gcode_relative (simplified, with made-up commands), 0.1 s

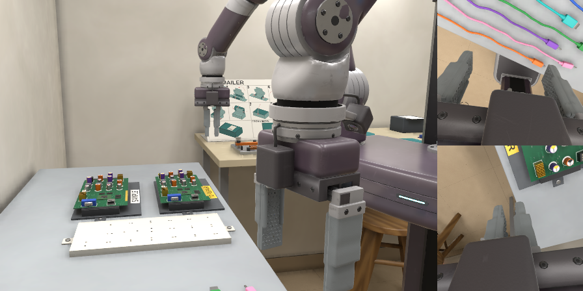R 153 -562 136, 1 -1 -100, 89 -45 1, 15. L 429 149 132, 0 0 -100, 0 -100 0, 94. Base. Camera 688 447 319, -47 -86 -19, -88 48 0

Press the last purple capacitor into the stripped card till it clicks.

T1 G91 G1 X-6.0 Y2.4 Z2.8 A0.0 B-0.1 C-1.0 S15.0
